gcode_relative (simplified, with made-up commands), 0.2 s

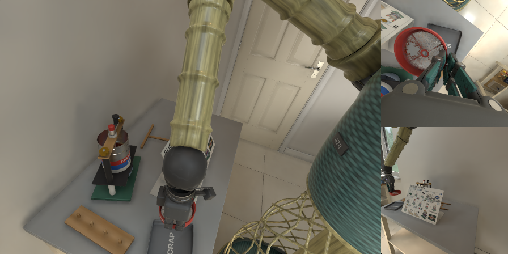R 524 169 206, 0 0 -100, -15 99 0, 7. Base. Camera 488 408 720, 12 -78 -61, -96 -26 14

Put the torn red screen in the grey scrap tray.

G91 G1 X-5.7 Y17.6 Z-48.7 A0.1 B-0.2 C2.2 S0.0
